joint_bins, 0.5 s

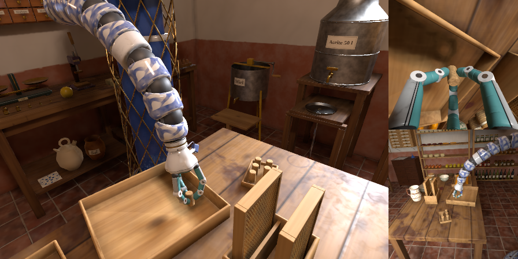R joints -1 31 -23 -9 -5 -13 18, 803 257 59, 26 17 -95, 80 51 31, 17, tips 0 -18 145, 14 8 144, -14 8 144. Torso joints 674. Camera 1280 286 539, -88 -1 -48, 2 100 -5

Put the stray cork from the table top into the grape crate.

125 125 132 130 122 127 126 43 128 115 133 144 137 136 112 137 136 128
